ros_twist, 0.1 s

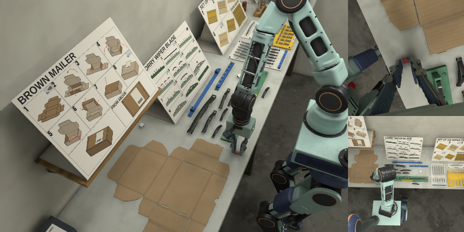R 302 128 872, -2 0 -100, 100 -6 -2, 21. Base. Camera 122 910 1926, 35 -58 -73, -89 -45 -7

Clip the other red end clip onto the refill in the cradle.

twist: {linear: {x: 0.000, y: 0.000, z: 0.000}, angular: {x: 0.00, y: -0.04, z: 0.00}}
gripper: {position: 0.021}
cmd_vel: {linear: {x: 0.000, y: 0.000}, angular: {z: 0.00}}
